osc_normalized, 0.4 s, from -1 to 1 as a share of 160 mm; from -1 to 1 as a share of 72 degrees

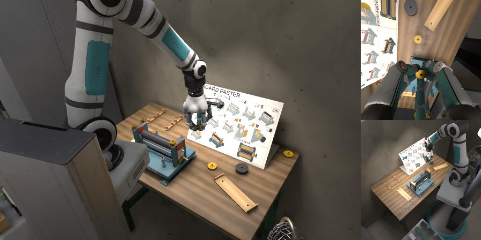R 429 -191 233, 0 -1 -100, -49 87 -1, 20, tips 0 -16 146, 16 -5 147, 11 15 146, -11 15 146, -16 -5 146. Base. Camera -377 -472 841, 76 34 -56, 35 -93 -9

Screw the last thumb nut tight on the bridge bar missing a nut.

[-0.083, 0.430, -0.074, 0.001, -0.005, 0.357, 0.94, 0.000, 0.000, 0.000, 0.002, 0.008, 0.003, 0.000, 0.000, 0.000, 0.003, 0.010, 0.005, 0.001, -0.008, 0.000, 0.000, 0.000, 0.000]
